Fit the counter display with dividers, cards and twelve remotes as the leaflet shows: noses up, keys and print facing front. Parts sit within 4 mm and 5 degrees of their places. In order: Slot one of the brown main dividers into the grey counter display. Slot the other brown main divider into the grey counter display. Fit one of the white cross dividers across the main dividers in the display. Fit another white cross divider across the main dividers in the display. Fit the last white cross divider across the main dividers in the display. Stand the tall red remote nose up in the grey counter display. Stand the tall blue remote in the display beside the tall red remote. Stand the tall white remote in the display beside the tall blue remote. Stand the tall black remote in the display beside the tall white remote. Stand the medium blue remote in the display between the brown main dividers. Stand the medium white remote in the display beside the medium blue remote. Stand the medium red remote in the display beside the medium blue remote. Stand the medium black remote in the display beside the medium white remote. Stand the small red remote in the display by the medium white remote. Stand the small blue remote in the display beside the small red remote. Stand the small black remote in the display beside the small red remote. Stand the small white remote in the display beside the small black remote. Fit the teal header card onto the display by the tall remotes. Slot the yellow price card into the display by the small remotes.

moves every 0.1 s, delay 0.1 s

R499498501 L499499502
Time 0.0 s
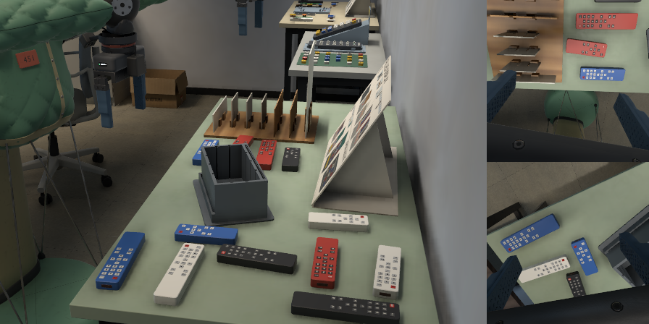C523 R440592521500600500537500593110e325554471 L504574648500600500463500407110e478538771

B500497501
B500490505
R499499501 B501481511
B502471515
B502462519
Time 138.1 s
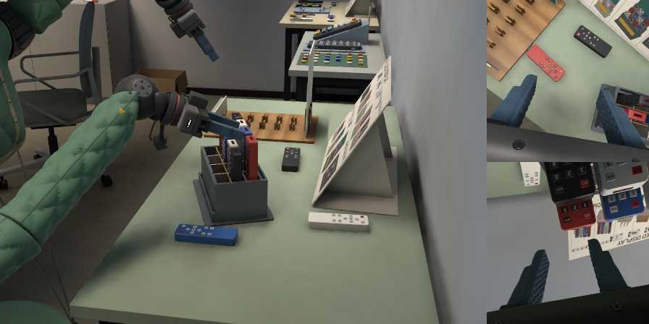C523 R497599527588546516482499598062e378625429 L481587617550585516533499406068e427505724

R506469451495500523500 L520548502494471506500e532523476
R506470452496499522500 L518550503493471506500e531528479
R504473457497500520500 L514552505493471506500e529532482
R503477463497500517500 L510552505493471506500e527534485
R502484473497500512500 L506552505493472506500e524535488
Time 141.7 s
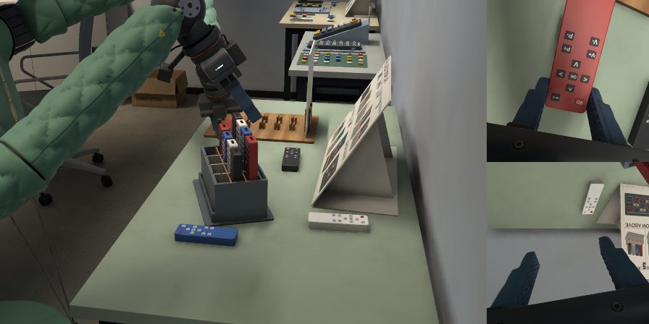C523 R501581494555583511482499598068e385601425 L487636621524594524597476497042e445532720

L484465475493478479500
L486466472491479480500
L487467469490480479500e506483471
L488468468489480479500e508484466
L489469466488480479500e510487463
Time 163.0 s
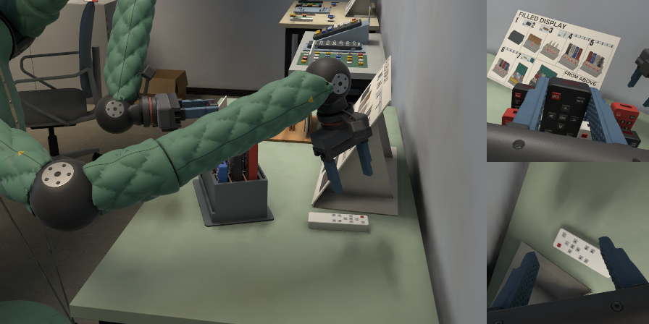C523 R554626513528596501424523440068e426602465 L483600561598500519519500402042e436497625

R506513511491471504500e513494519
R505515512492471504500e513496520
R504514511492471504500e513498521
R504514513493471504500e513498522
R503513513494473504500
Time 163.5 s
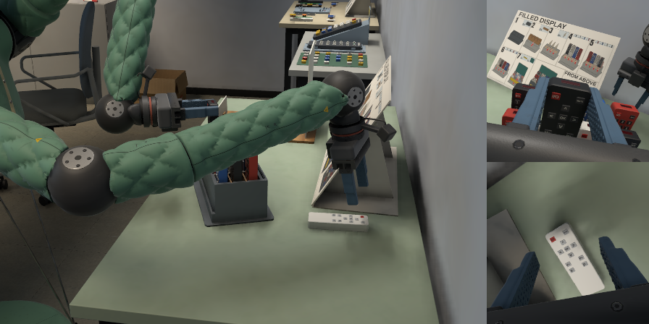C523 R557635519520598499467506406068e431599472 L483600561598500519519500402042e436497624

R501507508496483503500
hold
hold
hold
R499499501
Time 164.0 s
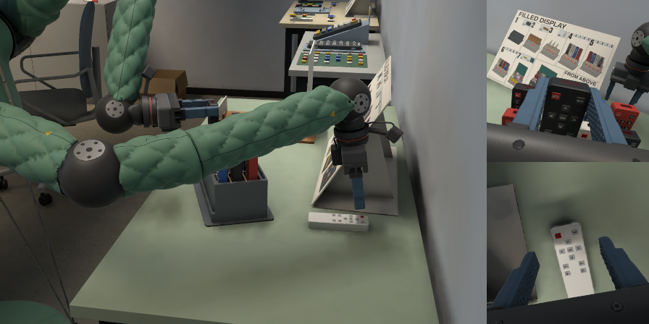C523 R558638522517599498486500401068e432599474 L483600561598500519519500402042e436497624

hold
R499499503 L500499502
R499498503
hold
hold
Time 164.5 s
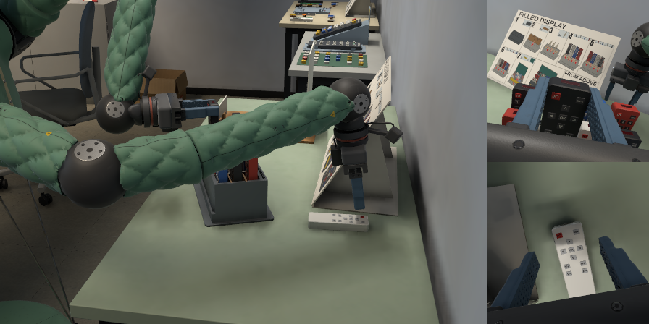C523 R558638522517599498486500401068e432599475 L483600561598500519519500402042e436497624

hold
L499501502
L499505502
L499511501
L499516501
L499521502499500500500
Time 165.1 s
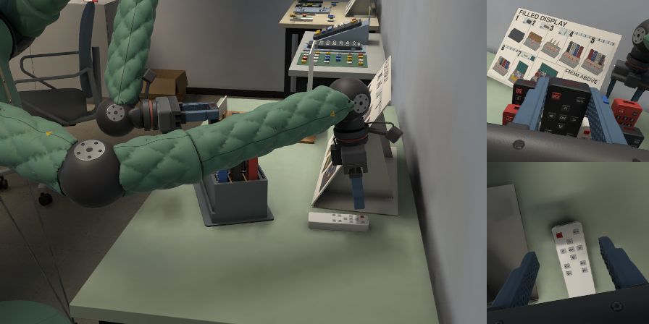C523 R558638522517599498486500401068e432599475 L483604561598500519519500402042e438500622

L499526503498500499500
L499528503497500499500
L498528502
L498523501
L498519500
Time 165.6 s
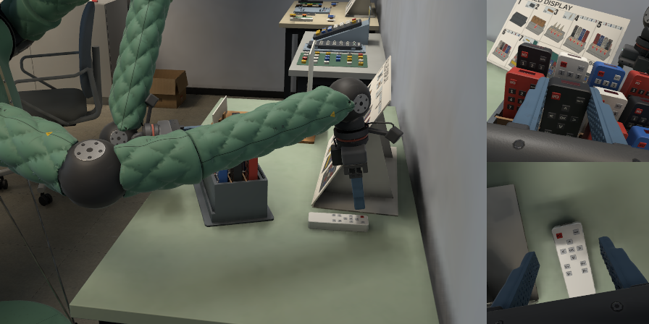C523 R558638522517599498486500401068e432599475 L483619562598500519519497402042e444512617

L499514499502500501500
L499510499503500501500
L499505500
L499502501501500500510
L500502501501500500503
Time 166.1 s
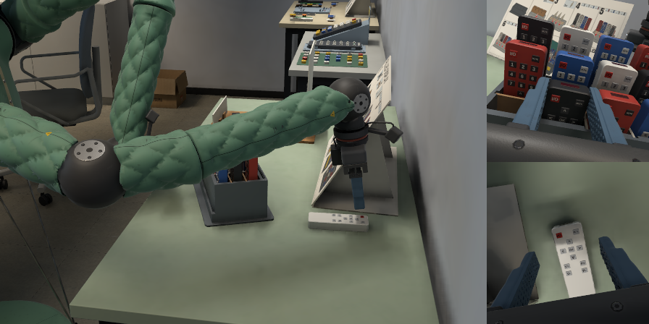C523 R558638522517599498486501401068e432599475 L483624561598499519519500402042e445516614

hold
L499499501
hold
hold
hold
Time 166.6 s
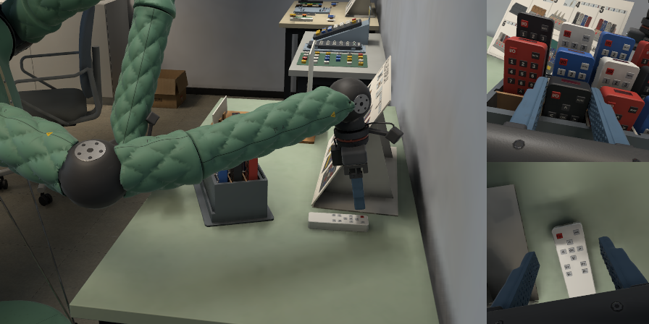C523 R558638522517599498486500401068e432599475 L483625561598499519519501402045e445516613

hold
hold
R502514501 L499491501
R504528500 L499483501
R504531500 L499480501
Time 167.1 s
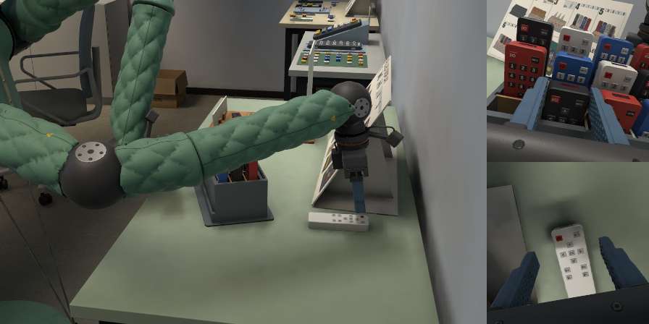C523 R559645522517599498486501401068e433602476 L483622561598499519519501402045e444514614

R503523500499500499500 L499482501
R502517501 L499484501
R501511501500500500460 L499487501
R500504501500500500460 L499492501
R499500501500500500460
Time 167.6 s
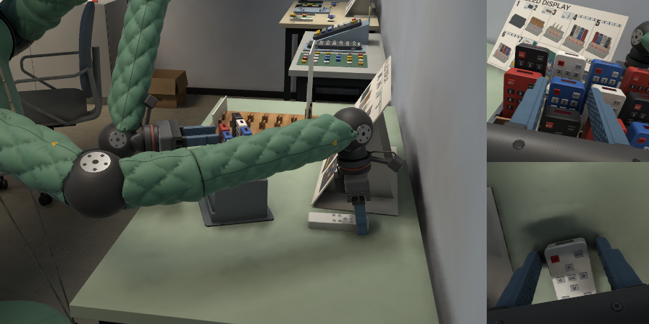C523 R561654522517599498486500401042e433606478 L483615561598500519519501402045e442508617

R499498501500500499460
R499496501500500499490 L500497502499500501485
R499485501500500499490 L500487504497498503500
R500469502500499497490 L502476508494496505500
R500451502500498492500 L508465518491493508500
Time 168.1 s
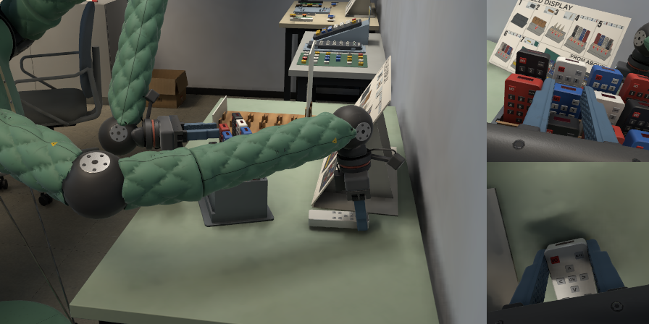C523 R561648522519598498487501401042e432604477 L484611562598505522522498402030e441504623

R499439503500498488500e497483487 L514460529488491511500
R498435504500498486500e495481484 L519462538487490513500
R498431506501498484500 L523465544487489513500
R496432507501497484500 L525470547487489513500
R495432507501497484500 L527474548486490513500
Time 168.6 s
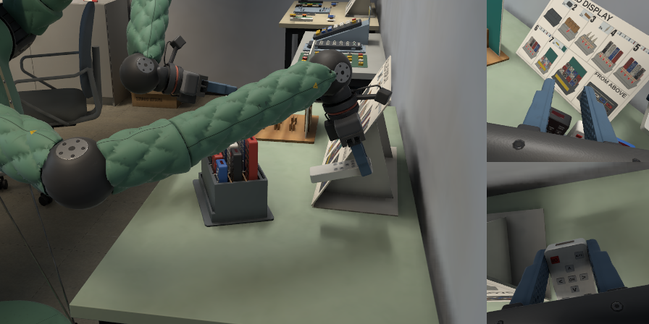C523 R560613524545589500491504400042e427593465 L495592583587533535542483411030e440494662

R493433508501497485500 L527478548486490513500
R491432509500498484500 L527480550486489513500
R489432511500498484500 L526482550487489513500
R487432512501497484500 L527483552486489513500
R486434513501497485500e497484494 L527485550487490513500
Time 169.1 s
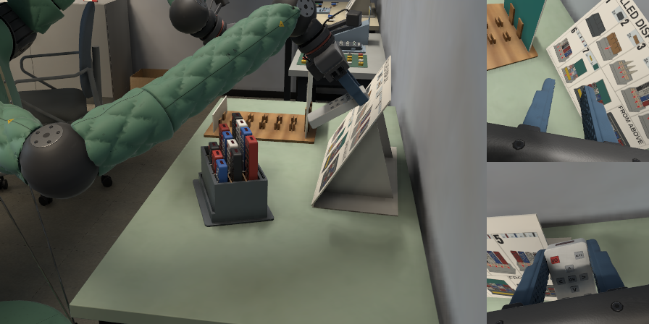C523 R555578529569572503498506400042e423585457 L511582609568563538564475427030e435498699

R484434514500497484500 L528486551487490513500e495520544
R482435515500497484500 L527488550487489513500e497520537
R481435516501497484500 L527489549486489513500e499522533
R478435517501497484500 L528492551486489513500e500526529
R476437518501497484500 L527492550487490512500e502525523
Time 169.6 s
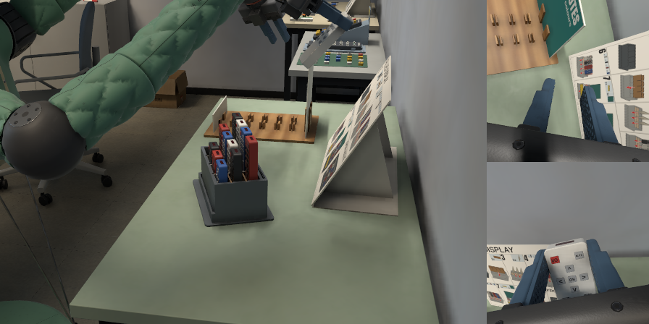C523 R546542537587548508505506400042e420575453 L527576636541586530583478448030e431508722

R473439519501498484500 L527493550487490513500e505525517
R470440520501498484500 L528493550487489513500e507524512
R466444523500497484500 L527497548487489513500e510525506
R461449525500497484500 L527500548487489512500e513525502
R454460528501497484500 L525504544488490511500e515525498
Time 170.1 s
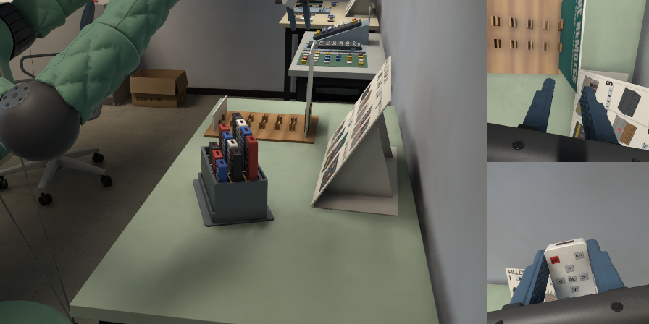C523 R529512549597521512511504401042e420568452 L542575663514598512595491471030e431520732

R450473530501497484500 L521507537489492510500e517524494
R450497529501498484500e501524500 L513511524492494508500e513515491
R451517527501497484500 L507512512495496505500e514516491
R456535522501497483500 L502507503498498502500e512513492
R463547518500498485500 Le509509493
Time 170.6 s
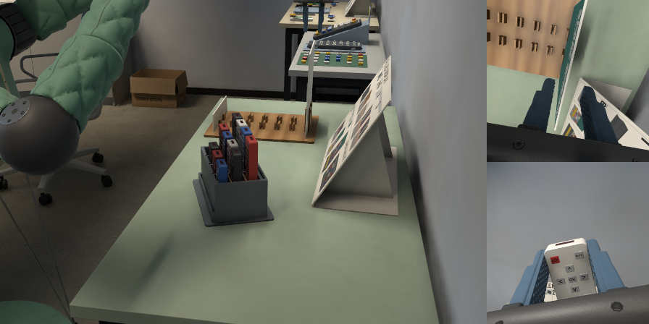C523 R503514565598491517517501402042e418579450 L550581676500600499598500481030e435527732

R470555514500499491500
R474559511
R478562509
R481564508500500500500
R484563506
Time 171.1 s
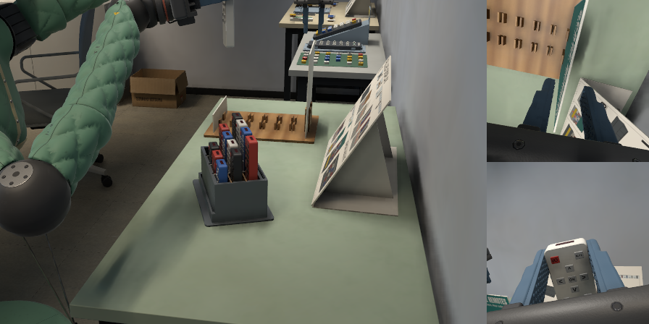C523 R490546572597482518518500402042e412603448 L550581676500600500598500481030e435527733

R485564505
R486564504
R487562503
R488559502
R490556501
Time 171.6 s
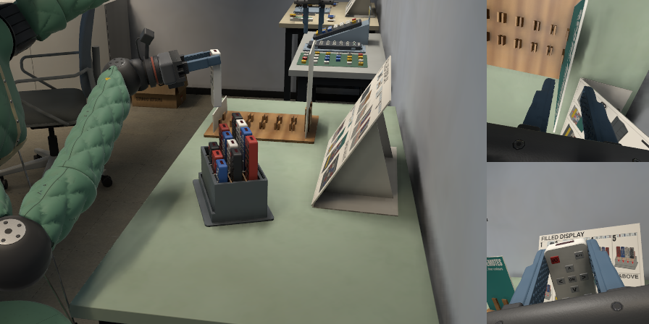C523 R483580574597483518518500402042e402626447 L550581675500600500598500481030e435527732

R491552501
R492543501
R495526500
R498508500
hold
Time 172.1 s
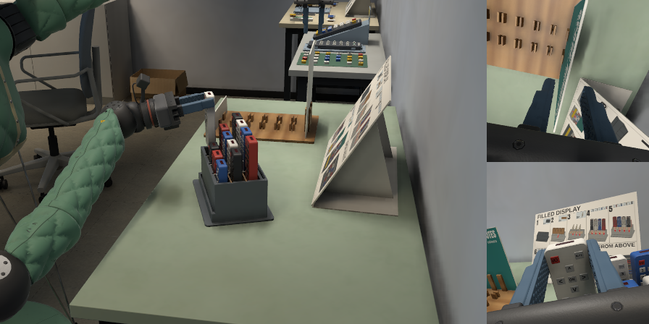C523 R481599575597483518518500402042e394638447 L550581675500600500598500481030e435527732

hold
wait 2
R499497498 L498497498
R499497497 L498497497
L498497497
R498498498
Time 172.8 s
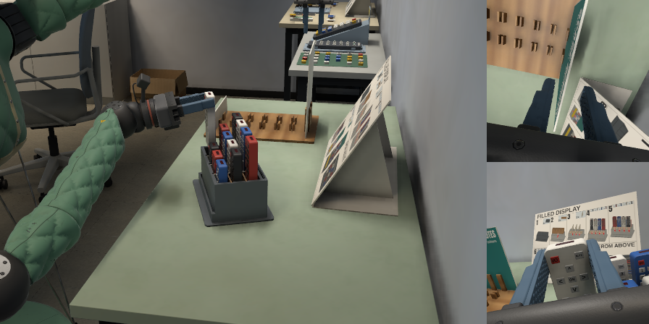C523 R481599574597483518518500402042e393637447 L549580675500600500598500481030e435527732

hold
hold
R500502500
R500507500
R499512500
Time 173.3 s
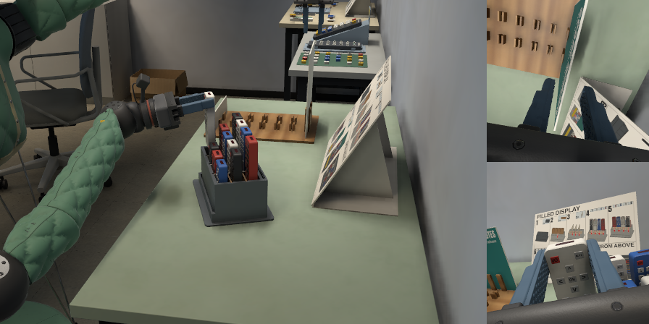C523 R481600574597483518518500402042e393638447 L549580675500600500598500481030e435527732

R499516499
R499522500499500500500
R499526501497500499500
R498528501497500499500
R498528500
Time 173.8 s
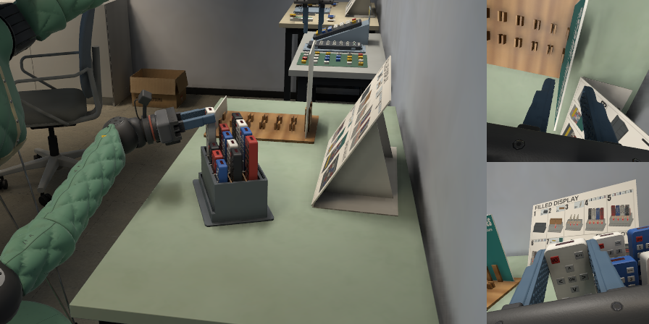C523 R481612575597483519518497402042e388644447 L549580675500600500598500481030e435527732

R499524498
R499519498e493506499
R499514498502500501500
R499510498503500501500
R499506499
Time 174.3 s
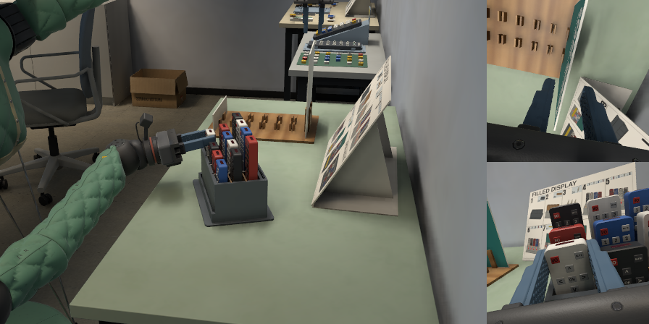C523 R481623574597483518518498402042e383648447 L549580675500600500598500481030e435527732

R499502499501500500510
R499500499501500500503
hold
hold
hold
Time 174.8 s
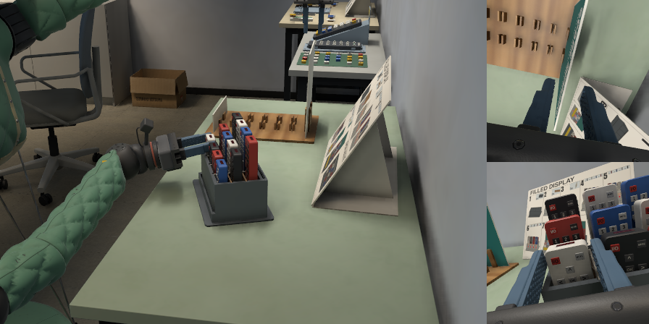C523 R481625574597483518518500402045e383649448 L549580675500600500598500481030e435527732

hold
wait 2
R499492499 L498512498
R498487499 L498526498
R499485500 L499533498
R500486500 L499532498501499500500
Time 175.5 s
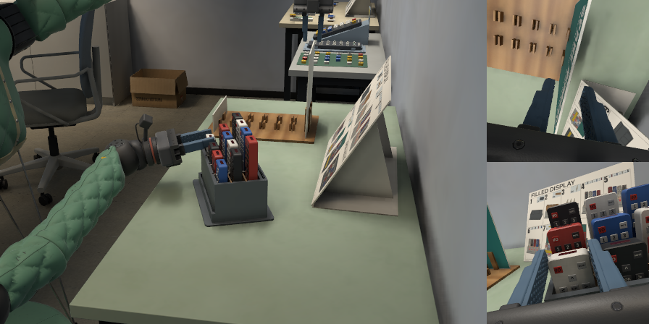C523 R481621574597483518518500402045e384648447 L549590674500600500598500481030e436531733

R499486499 L498528499
R498487499 L498522499500500500500
R498488499 L498517499e509510493
R499490499 L498512499500500500470e508507492
hold
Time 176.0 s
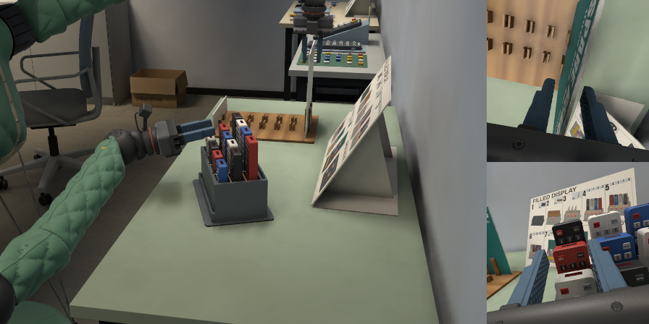C523 R481615574597483518518500402045e386645447 L549603674500600500598500482030e437535734

L499500499
hold
hold
hold
R499497499500500500523 L499496500
R500490496500500503500 L499485500
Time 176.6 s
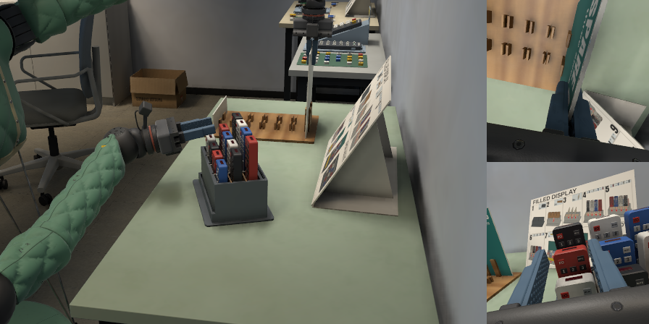C523 R481614574597483518518500402045e387645447 L549603674499600500598501482003e437536734

R502481491499500506500 L499470499
R505474478498500510500e506463480 L498453498
R508470466497500513500 L497443495
R512470456497500516500 L493445479500498500500e506480479
R513473451497500517500 L487456461500496501500e510480472
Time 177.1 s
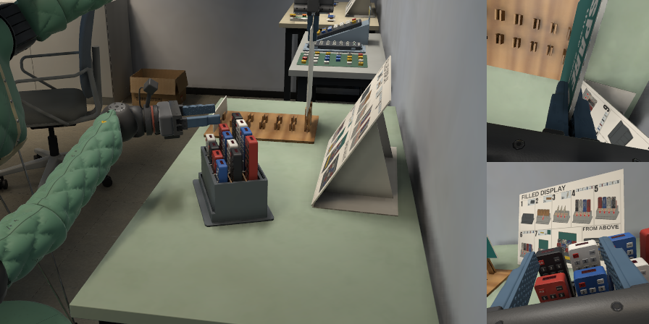C523 R485602560598504518518500402068e387624435 L548580671499600500599501483003e436527731

R514475449497500517500 L484469448501495502500e512484469
R515477447497500518500 L482478441501494502500e514487467
R514480448497500518500 L481486440501495502500e515490466
R513481447496500517500 L480489439500495502500e515491465
R513481446496499517500 L480490438500495502500e516492462
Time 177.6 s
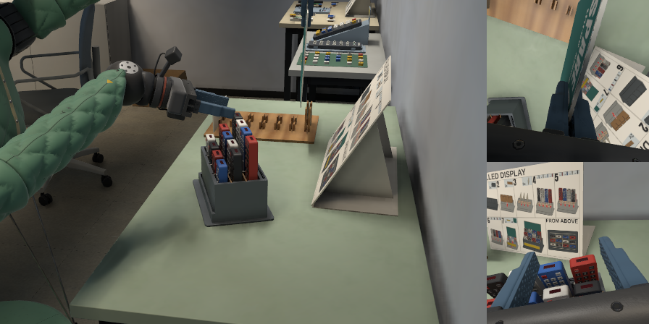C523 R493591532592535517518500402068e375596419 L539570640496600501600504493003e440517717

R513482448497500517500 L480492440500495502500e515494462
R514482447497500518500 L479495438500495501500e516495459
R513484448497500518500 L480496438500494501500e515495457
R511485452497500516500 L480497439500494502500e515497456
R509487461497500513500 L479499440500495502500e515499455
